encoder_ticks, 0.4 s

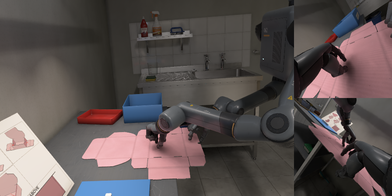R joints -29 24 -34 117 -5 -14 9, 403 -89 7, 41 23 -88, 76 45 47, 35, tips 17 11 124, 27 81 125, 6 44 75, -13 40 67. L joints 22 24 -42 91 47 -40 -18, 572 -7 22, 15 -22 -96, -54 80 -26, 4, tips 17 -33 122, 25 -65 125, 6 -43 75, -13 -41 67. Torso joints 772. Base. Camera 475 931 469, 13 -96 -25, -99 -11 -7
1717,2324,1657,3377,1994,1884,2147,35,17,11,124,27,81,125,6,44,75,-13,40,67,2301,2325,1569,3089,2578,1589,1847,4,17,-33,122,25,-65,125,6,-43,75,-13,-41,67,772,0,0,2048

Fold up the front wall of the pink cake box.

1727,2326,1658,3373,2000,1880,2150,36,17,10,124,27,82,125,6,44,76,-13,40,68,2300,2319,1563,3067,2584,1601,1837,21,17,-16,125,25,-65,125,6,-43,75,-13,-41,67,771,0,0,2048
